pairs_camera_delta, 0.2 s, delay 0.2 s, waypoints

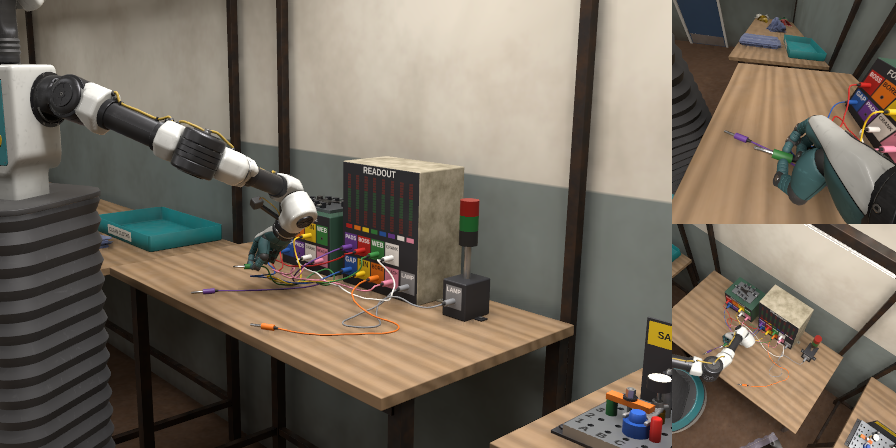R -217 118 1944, -43 90 4, -30 -19 93, 1, tips 18 35 106, 19 58 107, 7 44 63, -10 41 57, -21 41 51. Base. Camera 1435, 0 -98 -21

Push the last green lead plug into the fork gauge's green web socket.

position x=+17 y=-27 z=+10 rotation rx=-4.5 ry=+15.0 rz=+3.7 grip=-1 thumb thumb_x=+1 thumb_y=+13 thumb_z=-7 index index_x=+2 index_y=-13 index_z=-7 middle middle_x=+0 middle_y=+0 middle_z=+0 ring ring_x=+0 ring_y=+1 ring_z=-1 little little_x=+0 little_y=+0 little_z=+0 | base forward=+0 left=+0 turn_left=+0.0
